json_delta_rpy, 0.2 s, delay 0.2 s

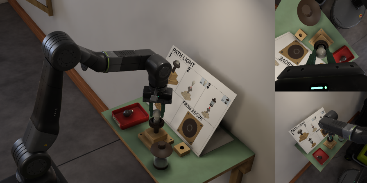R 556 -102 152, 0 0 -100, -74 68 0, 33. Camera -167 -991 1167, 45 64 -62, 82 -58 0

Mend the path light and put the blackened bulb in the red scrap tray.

{"arm": {"position": {"x": -0.6, "y": -0.5, "z": -0.2}, "rotation": {"roll": -0.1, "pitch": 0.0, "yaw": -23.5}, "grip": 0.22}}
